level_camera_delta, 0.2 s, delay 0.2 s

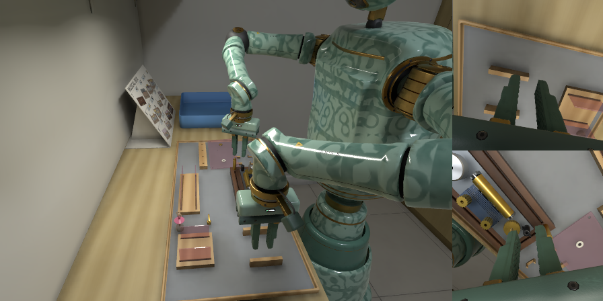R 56 443 772, 1 100 0, -94 1 33, 20. L 87 436 388, 1 100 -1, -99 1 -11, 20. Base. Camera 570, 1 49 87, 100 -3 0

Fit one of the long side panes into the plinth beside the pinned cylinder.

R414502444500466500500 L500500500 B500500500
